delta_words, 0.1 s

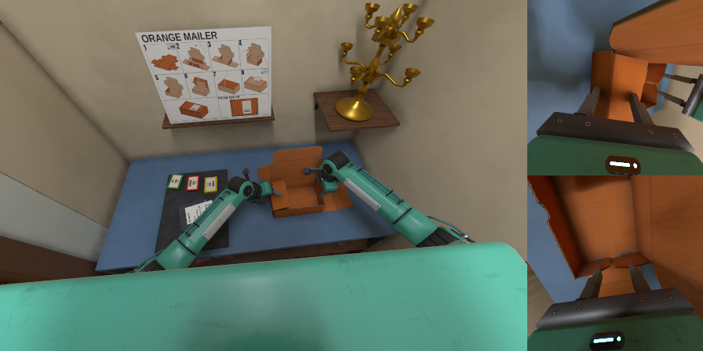R 256 761 444, -1 100 7, -11 -7 99, 50. L 41 759 407, 59 77 25, 78 -62 5, 57. Base. Head -5 56. Camera 1703, 0 83 56, 100 0 0

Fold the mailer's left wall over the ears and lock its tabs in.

R right 1 down 6 tipaway 0 close 1 L right 8 down 7 away 2 tipaway 1 ccw 2 tipleft 8 close 5 B500500500 E500500
